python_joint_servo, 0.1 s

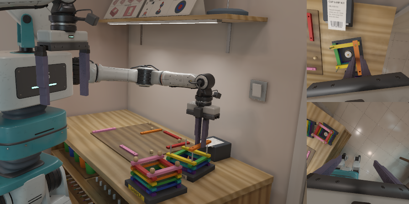R joints 137 31 -99 101 -47 98 -110, 356 -110 405, 0 0 -100, 0 -100 0, 128. L joints 80 54 -75 66 -98 94 89, 543 439 135, 0 0 -100, 98 -22 0, 17. Torso joints 385. Base. Camera 925 -667 572, -47 85 -23, 87 49 3
right.servo_j([2.397, 0.534, -1.736, 1.761, -0.827, 1.705, -1.924])
right.gripper.move(0.128)
left.servo_j([1.394, 0.937, -1.317, 1.156, -1.713, 1.633, 1.552])
left.gripper.move(0.017)
torso.move(0.385)
base.move(0.000, 0.000, 0.000)

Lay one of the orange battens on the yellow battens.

left.servo_j([1.372, 0.935, -1.320, 1.153, -1.717, 1.610, 1.559])
left.gripper.move(0.000)
